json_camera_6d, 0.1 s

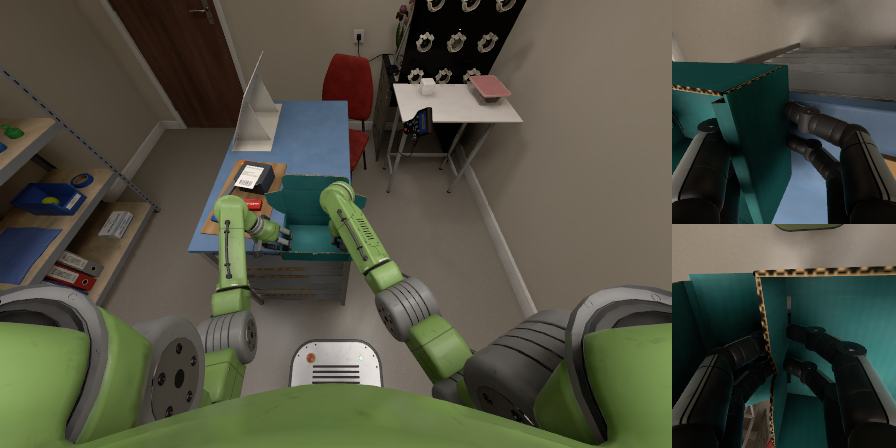R 39 62 805, 14 51 85, -99 7 12, 0, tips 18 -6 146, 18 10 146, -18 5 145, -18 -10 147. L -183 70 793, 36 42 83, -93 12 35, 3, tips 19 6 142, 18 -13 146, -18 -11 146, -18 10 144. Base. Head 0 57. Camera 1572, 0 -54 -84
{"right": {"position": [0.039, 0.062, 0.805], "rotation": [0.003, 0.854, -0.520, -0.990, 0.074, 0.117], "gripper": 0.000, "thumb": [0.018, -0.006, 0.146], "index": [0.018, 0.010, 0.146], "middle": [-0.018, 0.005, 0.145], "ring": [-0.018, -0.010, 0.147]}, "left": {"position": [-0.183, 0.070, 0.793], "rotation": [-0.045, 0.900, -0.434, -0.930, 0.121, 0.347], "gripper": 0.003, "thumb": [0.019, 0.006, 0.142], "index": [0.018, -0.013, 0.146], "middle": [-0.018, -0.011, 0.146], "ring": [-0.018, 0.010, 0.144]}, "base": [0.000, 0.000, 0.000], "head": [0.002, 0.998]}

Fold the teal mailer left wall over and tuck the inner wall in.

{"right": {"position": [0.040, 0.063, 0.807], "rotation": [0.001, 0.852, -0.524, -0.990, 0.075, 0.119], "gripper": 0.001, "thumb": [0.018, -0.006, 0.146], "index": [0.018, 0.011, 0.146], "middle": [-0.018, 0.006, 0.145], "ring": [-0.018, -0.011, 0.147]}, "left": {"position": [-0.183, 0.071, 0.793], "rotation": [-0.062, 0.902, -0.428, -0.924, 0.110, 0.367], "gripper": 0.000, "thumb": [0.019, -0.013, 0.131], "index": [0.018, 0.029, 0.114], "middle": [-0.018, 0.029, 0.116], "ring": [-0.018, -0.028, 0.118]}, "base": [0.000, 0.000, 0.000], "head": [0.001, 0.998]}
